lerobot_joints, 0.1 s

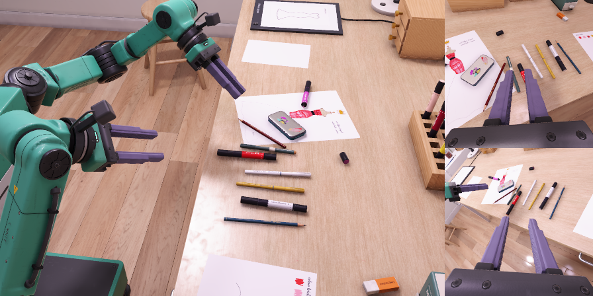R joints 77 40 -27 107 -97 88 44, 451 -38 228, 56 63 -54, 41 -78 -48, 32. L joints 59 62 -21 89 -97 77 2, 568 260 149, 72 -36 -59, -31 -93 19, 18. Torso joints 466. Camera 652 -604 743, -10 74 -66, 99 13 -1
{"right_j1.pos": 76.5, "right_j2.pos": 40.5, "right_j3.pos": -27.1, "right_j4.pos": 106.9, "right_j5.pos": -96.8, "right_j6.pos": 87.8, "right_j7.pos": 43.5, "right_grip.pos": 40, "left_j1.pos": 58.9, "left_j2.pos": 61.7, "left_j3.pos": -21.1, "left_j4.pos": 88.7, "left_j5.pos": -96.6, "left_j6.pos": 76.7, "left_j7.pos": 1.5, "left_grip.pos": 22, "t1.pos": 465.8}

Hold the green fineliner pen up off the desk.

{"right_j1.pos": 82.8, "right_j2.pos": 34.2, "right_j3.pos": -32.8, "right_j4.pos": 96.7, "right_j5.pos": -98.9, "right_j6.pos": 91.6, "right_j7.pos": 46.7, "right_grip.pos": 40, "left_j1.pos": 70.0, "left_j2.pos": 55.0, "left_j3.pos": -29.4, "left_j4.pos": 83.7, "left_j5.pos": -106.3, "left_j6.pos": 85.3, "left_j7.pos": 6.4, "left_grip.pos": 22, "t1.pos": 465.9}
